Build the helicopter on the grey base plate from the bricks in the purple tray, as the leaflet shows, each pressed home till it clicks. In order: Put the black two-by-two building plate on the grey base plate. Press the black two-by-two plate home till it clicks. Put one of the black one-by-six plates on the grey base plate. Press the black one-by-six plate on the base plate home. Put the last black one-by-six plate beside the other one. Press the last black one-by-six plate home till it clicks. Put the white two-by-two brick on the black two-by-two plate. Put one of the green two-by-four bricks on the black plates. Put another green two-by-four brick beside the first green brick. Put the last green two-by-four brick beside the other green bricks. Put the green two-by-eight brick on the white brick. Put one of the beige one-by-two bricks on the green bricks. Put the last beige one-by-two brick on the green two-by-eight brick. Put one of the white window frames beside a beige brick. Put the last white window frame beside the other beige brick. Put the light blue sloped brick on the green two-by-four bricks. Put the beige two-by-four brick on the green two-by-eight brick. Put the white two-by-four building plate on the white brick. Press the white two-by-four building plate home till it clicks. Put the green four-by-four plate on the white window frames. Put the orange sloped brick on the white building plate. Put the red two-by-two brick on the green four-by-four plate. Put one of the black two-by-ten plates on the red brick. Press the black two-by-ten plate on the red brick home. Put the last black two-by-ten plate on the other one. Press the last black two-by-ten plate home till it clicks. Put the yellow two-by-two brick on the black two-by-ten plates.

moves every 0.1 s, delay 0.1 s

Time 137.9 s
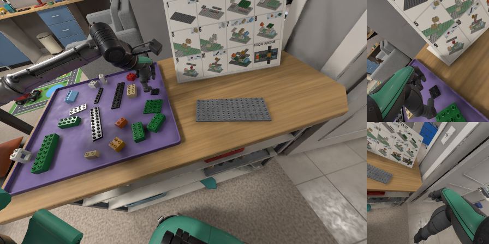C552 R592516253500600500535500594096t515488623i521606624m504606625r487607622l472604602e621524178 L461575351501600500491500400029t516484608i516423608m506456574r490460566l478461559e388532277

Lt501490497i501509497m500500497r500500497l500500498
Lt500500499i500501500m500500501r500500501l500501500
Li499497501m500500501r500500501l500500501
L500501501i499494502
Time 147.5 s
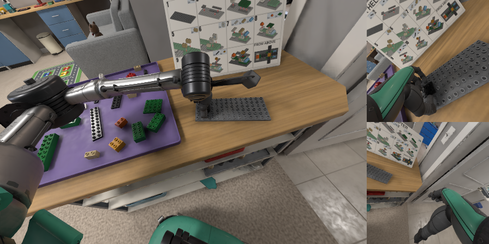C552 R592516253500600500535500594096t515488623i521606624m504606625r487607622l472604602e621524178 L508582322500600500492500400020t517478607i518429608m506457570r490460562l479461555e420542299

L500495500t500490499i500506499r500500501l500500501
Lt500496499i500501499
L500499500t499504498i500503498m500500499r500500499l500500499
L500500500t500506500i500502500m501500500r500501500l501500500
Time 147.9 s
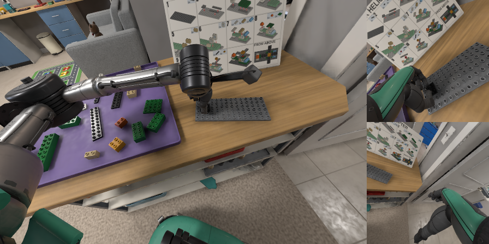C552 R592516253500600500535500594096t515488623i521606624m504606625r487607622l472604602e621524178 L508580322500600499491499400003t518466606i518438608m506457574r490460566l479461560e420541299

L500502500t500500501i500503501r500500501
L500504500i500501501m500500501r500500501
L500504500t500496500
L500504500t500499499i500502499r500500499
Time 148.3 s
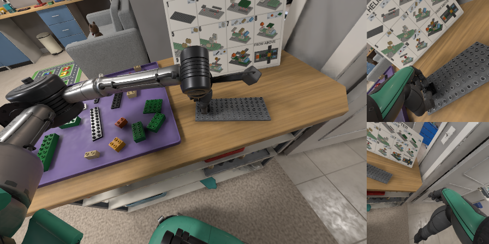C552 R592516253500600500535500594096t515488623i521606624m504606625r487607622l472604602e621524178 L508581322500600500491500400004t517468607i518441608m507457574r490460567l479461560e420542299

L500506499t501495497i501506497m500500498r500500497l500500498
L500507499t501492496i502509496m500500497
L499507499m500500497r500500497l500500497
L499507500i500503499m500500497r500500497
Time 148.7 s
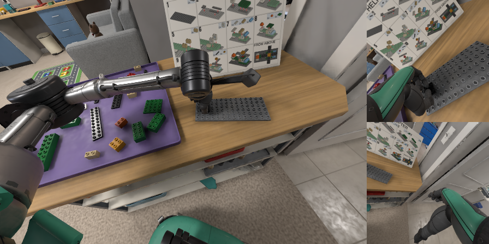C552 R592516253500600500535500594096t515488623i521606624m504606625r487607622l472604602e621524178 L508582322500600500491500400000t518463604i519446605m506457572r490460564l479461558e420543299

L499508500t500499501i499499502m500500497r500500497l501500497
L499509500t500500502i499497503m500500497r500500497
L499511500t500502503i499496504m500500497r500500497l500499498
L498512500i499495504m500500497r500499498l500499498e499500500
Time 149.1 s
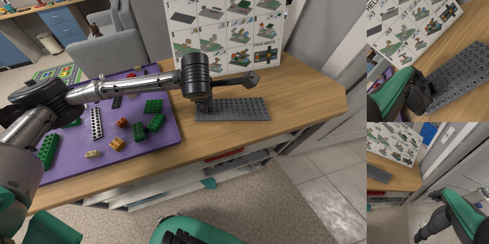C552 R592516253500600500535500594096t515488623i521606624m504606625r487607622l472604602e621524178 L508583323501600500490501400000t518461603i520449603m506457569r490460561l479461555e420543300

L498512500t500503503i499494504m500499498
Lt499503503m500499500r500498500l500500501
Lm500500502r500499502
Lt499504503i498494505m500500503r500500503l500500503
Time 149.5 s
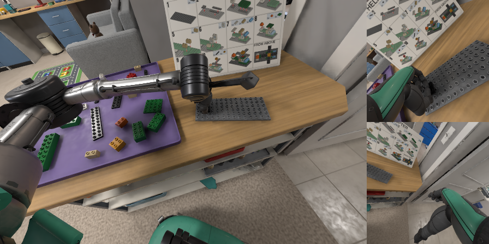C552 R592516253500600500535500594096t515488623i521606624m504606625r487607622l472604602e622524179 L508583323501600501491501400000t518461602i520448602m506456566r490459559l479460553e419542300

Lm500500504
L500508500m500500503r500501502l500501502
L499505500t499504504m500500503r500500502l500501502
L499502500
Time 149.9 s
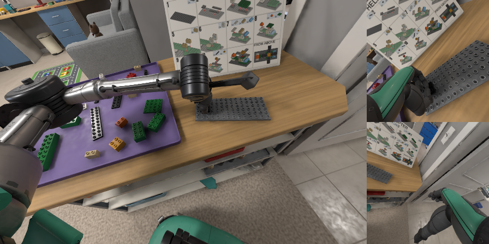C552 R592516253500600500535500594096t515488623i521606624m504606625r487607622l472604602e622524179 L508583323501600501491501400000t518461602i520448602m506456570r490459562l479460556e419542300

L499499500
L500497500500500501500t500504502i499494504m500500501r500500501
L500495501t500504502i499494503m500500502r500500502l501500501
L500488501t500503501i499495502l500500502
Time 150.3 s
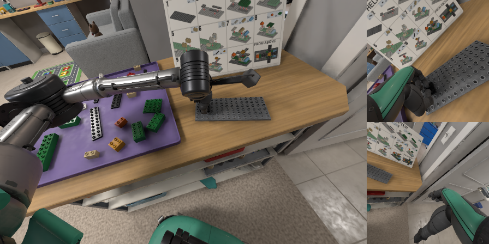C552 R592516253500600500535500594096t515488623i521606624m504606625r487607622l472604602e621524178 L508582322500600500491500400000t517464606i519444606m506456572r490459564l478461558e420541299

L498480500500501500500i499497500
L487476503500506500500t500501500l500500501
L475477507500510500500t500502500i500498500
L463482510499515500500t499507500i499493500
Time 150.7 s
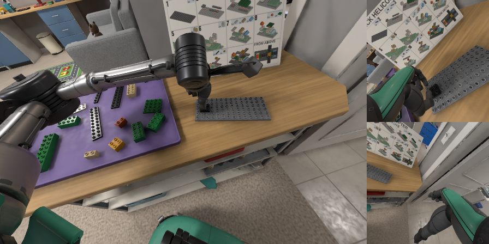C552 R592516253499600500535500594096t515488623i521606624m504606625r487607622l472604602e621524178 L506574323500600500487500401005t518467607i518439608m507456574r490459566l478461560e417539299

L456488513499518500500e447486467
L453491514500519500500t500505500e447485460
L454492514500519499500
L455493517499519499500
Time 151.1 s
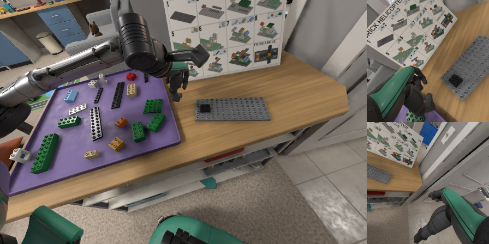C552 R592516253499600500535500594096t515488623i521606624m504606625r487607622l472604602e622524178 L488568328499600500463500407015t517474607i517432608m507456574r490459566l479461560e396533286

L456494522499519500500
L459494527500519500500
L463495531500520500500
L468496536500520500500
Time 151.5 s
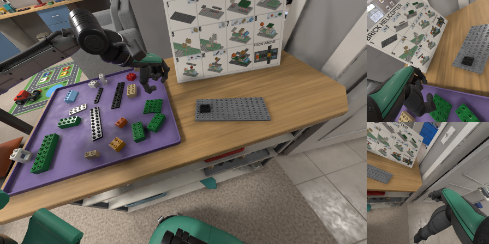C552 R592516253500600500535500594096t515488623i521606624m504606625r487607622l472604602e621524178 L469566337500600500439499421015t517474607i517432608m507456574r490459566l479461560e384530272

L472497540500519500500
L477499542500519500500
L481500544501520500500
L484500547501520500500e529505533
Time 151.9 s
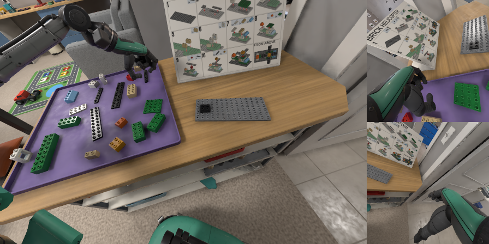C552 R592516253500600500535500594096t515488623i521606624m504606625r487607622l472604602e621524178 L457564354500600499419499442015t517474607i517432608m507456574r490459566l479461560e387531276

L485502547501519500500
L486508543501517501500
L487517538501515501500
L491523527501511501500
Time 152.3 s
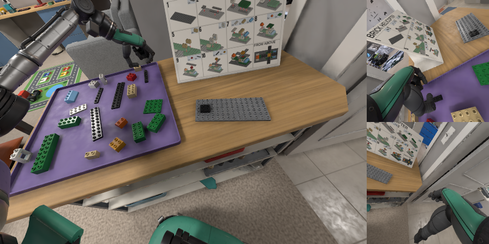C552 R592516253500600500535500594096t515488623i521606624m504606625r487607622l472604602e621524178 L451566373500600499406500467015t517474607i517432608m507456574r490459566l479461560e402533290

L495528516500507501500
L497525507
L498518502501501501500
L498510501
